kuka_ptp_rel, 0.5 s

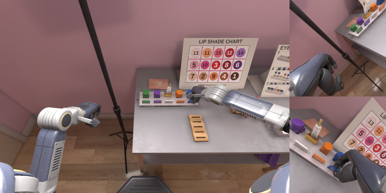R joints 59 74 -113 88 40 -39 54, 550 -276 43, 3 0 -100, 100 3 3, 1, tips 15 38 124, 23 54 125, 6 54 125, -10 43 56, -22 41 51. L joints 102 19 -99 123 24 -81 -4, 402 227 97, 0 0 -100, -98 20 0, 11, tips 17 -29 107, 17 -65 108, 6 -43 74, -10 -40 66, -22 -39 59. Torso joints 610. Base. Head 0 53. Camera 107 -1 663, 60 0 -80, 0 -100 0

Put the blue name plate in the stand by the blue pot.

R: PTP_REL {A1 0.21, A2 0.68, A3 0.76, A4 1.04, A5 0.66, A6 -1.22, A7 0.21}
R: GRIP(5.8)
R: SET_thumb({thumb_x 0.1, thumb_y -3.9, thumb_z 0.4})
R: SET_index({index_x -0.5, index_y 3.9, index_z 0.4})
R: SET_middle({middle_x 0.2, middle_y 5.7, middle_z 0.3})
R: SET_ring({ring_x 0.1, ring_y -1.2, ring_z 1.1})
L: GRIP(10.5)
